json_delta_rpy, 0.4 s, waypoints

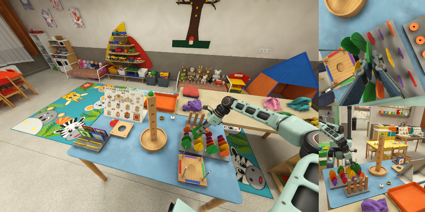R 542 184 166, -24 36 -90, 97 17 -19, 3. Base. Camera -8 180 794, 65 40 -64, 52 -85 0

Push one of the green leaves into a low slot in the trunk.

{"arm": {"position": {"x": 0.6, "y": 30.0, "z": 27.8}, "rotation": {"roll": 3.1, "pitch": 14.0, "yaw": -9.6}, "grip": 0.00}, "base": {"forward": -0.1, "left": -0.2, "turn_left": 0.0}}
